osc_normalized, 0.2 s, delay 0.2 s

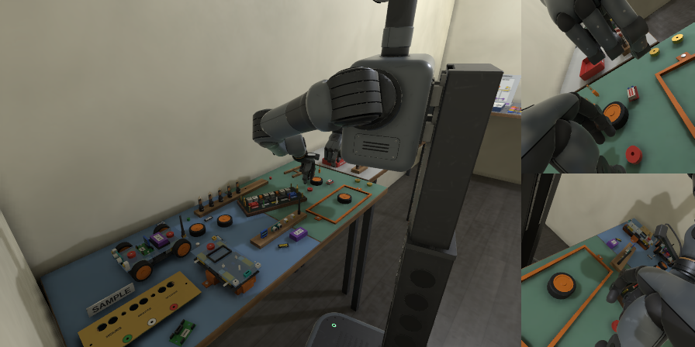R 267 -369 122, 0 1 -100, 12 99 1, 31, tips 17 14 109, 27 79 110, 6 44 75, -13 40 67. L 366 -294 65, 0 0 -100, -2 100 0, 38, tips 17 -19 123, 26 -74 125, 6 -74 124, -13 -40 67. Base. Camera -37 802 632, 46 -78 -42, -87 -49 -4

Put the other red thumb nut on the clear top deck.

[0.000, 0.000, 0.000, 0.000, 0.000, 0.000, 0.35, 0.000, 0.000, 0.000, 0.000, 0.000, 0.000, 0.000, 0.000, 0.000, 0.000, 0.000, 0.000, -0.003, -0.002, -0.018, 0.000, 0.000, 0.000, 0.20, 0.000, 0.000, 0.000, 0.000, 0.000, 0.000, 0.000, 0.000, 0.000, 0.000, 0.000, 0.000, 0.000, 0.000, 0.000]
